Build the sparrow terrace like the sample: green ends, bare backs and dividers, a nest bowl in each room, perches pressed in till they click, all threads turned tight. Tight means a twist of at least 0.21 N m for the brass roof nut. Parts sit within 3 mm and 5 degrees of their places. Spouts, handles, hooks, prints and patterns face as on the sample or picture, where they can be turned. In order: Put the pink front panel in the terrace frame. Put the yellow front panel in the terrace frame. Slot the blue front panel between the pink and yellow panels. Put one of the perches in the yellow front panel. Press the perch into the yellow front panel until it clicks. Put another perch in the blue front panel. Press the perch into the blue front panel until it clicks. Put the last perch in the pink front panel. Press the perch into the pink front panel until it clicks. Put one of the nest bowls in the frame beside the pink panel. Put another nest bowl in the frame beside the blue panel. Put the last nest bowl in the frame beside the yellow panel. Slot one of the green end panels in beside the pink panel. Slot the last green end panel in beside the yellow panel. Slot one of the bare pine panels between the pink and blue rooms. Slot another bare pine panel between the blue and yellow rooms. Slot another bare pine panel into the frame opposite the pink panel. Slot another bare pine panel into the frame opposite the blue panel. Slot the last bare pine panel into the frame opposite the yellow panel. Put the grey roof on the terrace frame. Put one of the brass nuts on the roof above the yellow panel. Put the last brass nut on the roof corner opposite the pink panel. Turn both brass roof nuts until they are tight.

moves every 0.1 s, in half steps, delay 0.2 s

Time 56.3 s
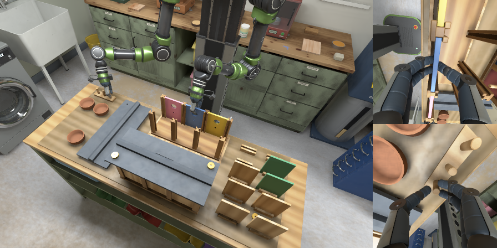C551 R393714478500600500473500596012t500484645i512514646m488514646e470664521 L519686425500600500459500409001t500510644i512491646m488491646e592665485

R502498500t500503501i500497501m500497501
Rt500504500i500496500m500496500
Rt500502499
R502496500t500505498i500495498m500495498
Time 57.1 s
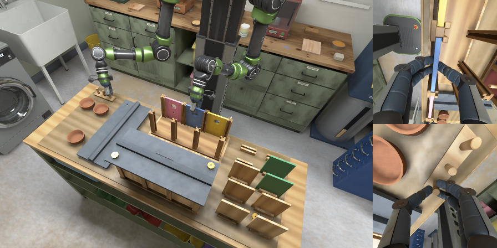C551 R393714479500600501473499596005t500488645i512510646m488509646e470664521 L519686425500600500459500409001t500510644i512491646m488491646e592665485

R508442500499488506500m500499500
R514436499500480512500
R529430494502470518500
R544432485505464524500m500498499
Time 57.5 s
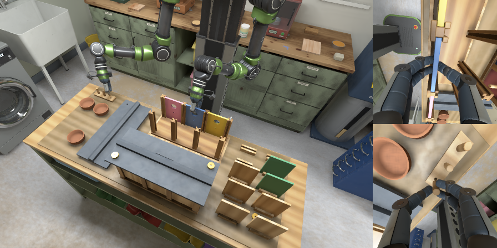C551 R393706478498600500470499596005t500488645i512510646m488509646e470664521 L519686425500600500459500409001t500510644i512491646m488491646e592665485

R568438472508464527500i500496498
R590448459510466527500t500504499m500497499
R611464453511470526500i500495498
R623478450511474526500t500505498
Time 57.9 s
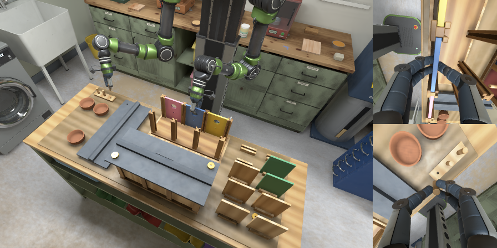C551 R399695476485599501453492588005t500488645i512510646m488509646e476665522 L519686425500600500459500409001t500510644i512491646m488491646e592665485

R632490455511480526500m500497499
R633498461510484529500
R635504470508484529500
R637508480506482531500
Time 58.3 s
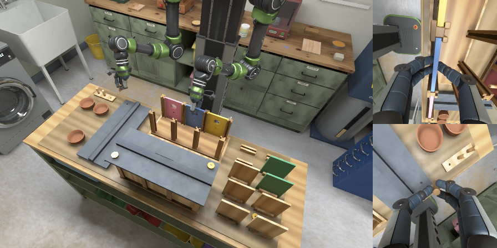C551 R420690468468595504442477578004t500489645i512510646m488509646e489665529 L519686425500600500459500409001t500510644i512491646m488491646e592665485

R633508489503480534500
R627508494499478537500
R616508499495476536500
R606508501493474536500
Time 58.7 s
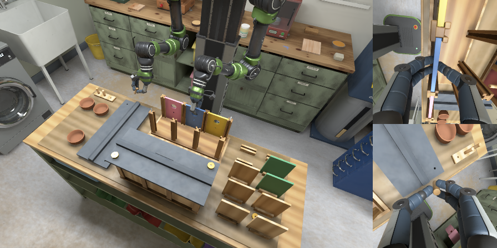C551 R443690464450586504440461570004t500489644i512510646m488509646e495662548 L519686425499600500459500409001t500510644i512491646m488491646e592665485

R596508501491472535500
R587510498488470533500
R580510494486468531500
R580510490484468530500 Lm500523487
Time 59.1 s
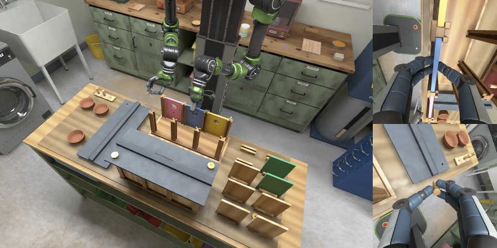C551 R462691464431572493441450563004t500489644i512510646m488509646e480658563 L519686425499600500459500409001t500510644i512491646m488491646e592665485

R581512487482468530500
R584514483480470531500
R591516477478472531500
R599516474475474530500
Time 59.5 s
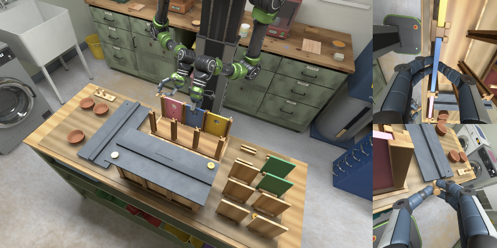C551 R476693462422556473440444556004t500489644i512510646m488509646e463656560 L519686425499600500459500409001t500510644i512491646m488491645e592665485

R608516468475474528500
R617516464473476526500
R622516459472476522500
R625516454471478518500
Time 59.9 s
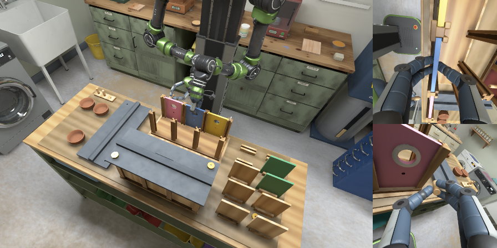C551 R492695457420536453441441555004t500489644i512510646m488509646e459660545 L519686425500600500459500409001t500510644i512491646m488491645e592665485

R623514450474476513500
R622514448475474509500
R620516449479470506500
R622518448480466504500
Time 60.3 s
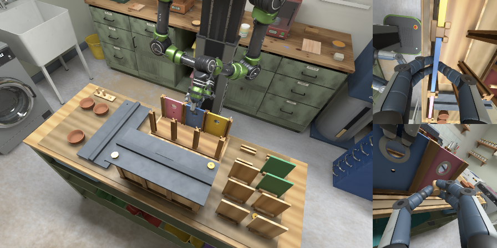C551 R514698449424516437441443557004t500489644i512510646m488509646e471664533 L519686425499600500459500409001t500510644i512491645m488491645e592665485

R620520449484462503500
R619524451486458501500
R604526460490460500500
R587524468494464499500
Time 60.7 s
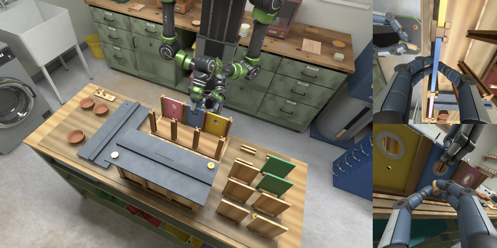C551 R536700440437504422432448552004t500489644i512510646m488509646e484666526 L519686425499600500459500409001t500510644i512491645m488491645e592665485

R559518470498474500500
R532512469500482500500
R508506470500490500500
R494504473
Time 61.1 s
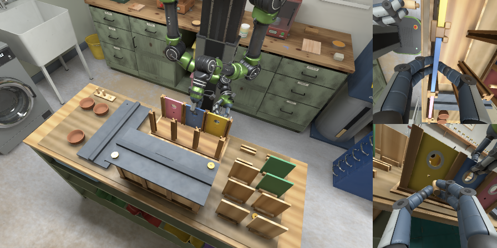C551 R553704433455500411423450539004t500489644i512510646m488509646e491665523 L519686425499600500459500409001t500510644i512491645m488491645e592665485

R492500479
hold
hold
R500500500
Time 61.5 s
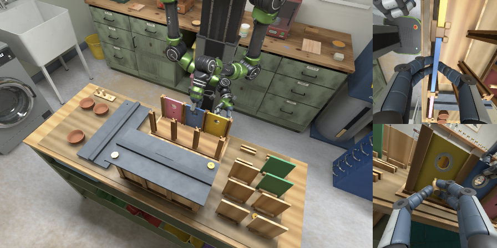C551 R554705428459500409421450536004t500489644i512510646m488509646e492665522 L519686425499600500459500409001t500510644i512491645m488491645e592665485

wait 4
R498500498t500503499i500494498m500496498
hold
hold
R498500500
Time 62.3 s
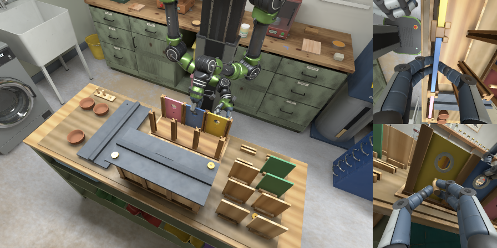C551 R554705427459500409421450536004t500489644i512510646m488509646e492665522 L519686425499600500459500409001t500510644i512491645m488491645e592665485

hold
hold
R497500495498502500500
R493500487
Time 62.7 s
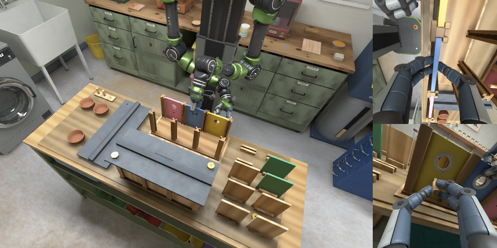C551 R553705427459500409421450536004t500488645i512510646m488508645e491665522 L519686425499600500459500409001t500510644i512491645m488491645e592665485

R490500482496504503500
R490502482
R491502484
R493500485
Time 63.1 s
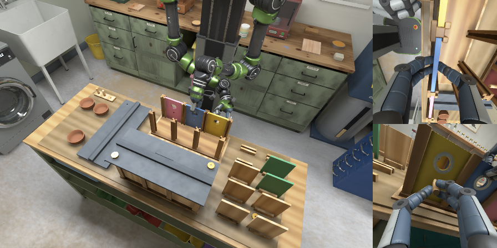C551 R552705425457498410422450538004t500488645i512510646m488508645e492665521 L519686425499600500459500409001t500510644i512491645m488491645e592665485

R493500487i500495498m500498499
R496500489
R496500493
hold
